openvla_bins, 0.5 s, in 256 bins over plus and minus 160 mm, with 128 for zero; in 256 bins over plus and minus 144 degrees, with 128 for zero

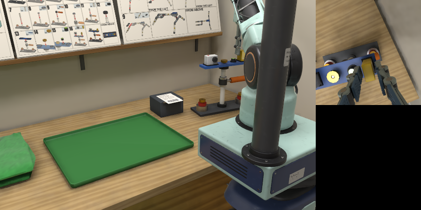R 379 -250 1421, -2 89 46, 94 -15 32, 30. Base. Camera 568, -2 -93 -36

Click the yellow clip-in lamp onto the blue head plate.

130 112 114 128 128 128 57 128 128 128
